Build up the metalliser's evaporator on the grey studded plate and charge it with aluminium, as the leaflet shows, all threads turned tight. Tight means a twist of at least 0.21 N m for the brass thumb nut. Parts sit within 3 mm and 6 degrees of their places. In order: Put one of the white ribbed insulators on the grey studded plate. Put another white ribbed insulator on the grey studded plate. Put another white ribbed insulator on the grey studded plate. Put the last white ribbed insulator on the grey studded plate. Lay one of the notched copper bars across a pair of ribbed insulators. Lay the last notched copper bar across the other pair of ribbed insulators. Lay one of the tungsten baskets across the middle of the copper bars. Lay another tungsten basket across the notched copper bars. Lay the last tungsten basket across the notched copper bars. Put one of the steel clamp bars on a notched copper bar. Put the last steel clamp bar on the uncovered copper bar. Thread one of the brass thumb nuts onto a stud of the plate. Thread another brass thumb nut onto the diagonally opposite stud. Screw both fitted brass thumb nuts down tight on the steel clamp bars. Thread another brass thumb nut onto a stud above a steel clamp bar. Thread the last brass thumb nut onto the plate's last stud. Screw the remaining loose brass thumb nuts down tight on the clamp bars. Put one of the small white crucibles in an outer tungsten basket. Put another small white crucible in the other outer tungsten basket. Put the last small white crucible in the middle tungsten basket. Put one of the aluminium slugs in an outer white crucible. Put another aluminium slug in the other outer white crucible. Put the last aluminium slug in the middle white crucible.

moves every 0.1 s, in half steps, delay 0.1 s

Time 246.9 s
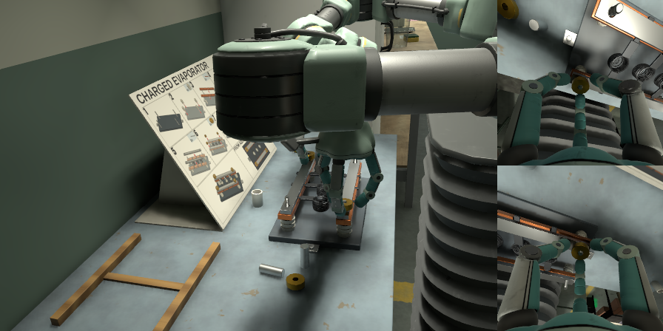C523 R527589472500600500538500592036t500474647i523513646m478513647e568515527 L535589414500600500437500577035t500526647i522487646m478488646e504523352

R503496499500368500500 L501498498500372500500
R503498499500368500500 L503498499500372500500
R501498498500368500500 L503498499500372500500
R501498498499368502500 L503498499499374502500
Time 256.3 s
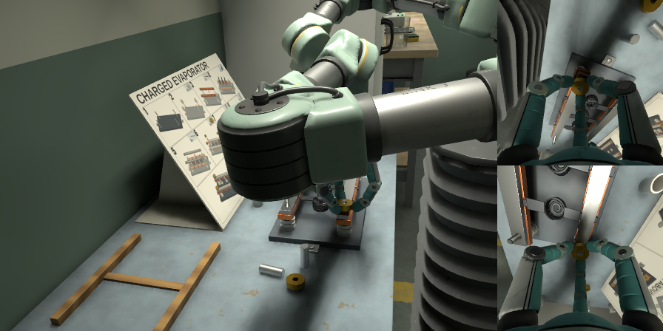C523 R527589472500600500424500565023t500481646i518509645m484511646e567508525 L535590414500600500412500453023t500520646i516490646m482491646e504537352

R503496499500628500500t500511495i484493492m514490492 L501496498500628500500
R504496498500628500500t500509496i487495494m511491494 L501496498500628500500i492507496m510503496
R504496498502628501500 L503496499500628500500
R503496499500628500500i486495494 L503496499500628500500t500492497i492508495m511504495
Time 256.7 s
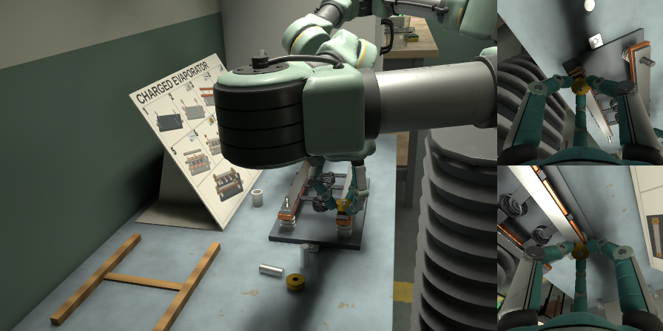C523 R527589472500600500491500600023t500481646i518508645m484511646e568512526 L535590414500600500404500529024t500520646i516489646m482491646e504529352

R503496499499628502500t500510496i485495493m511490493e499518502 L503496499500628500500i491509495m513504495
R503496499499628502500i484496493m511489493 L503496499500628500500t500490496i490511494m515504494
R503498499500496500500t500512495i482496492m512487492e498502499 L503498499500496500500t500489495i490514493m517502493
Rt500512494i481497491m511486492 Li491515493m517501493
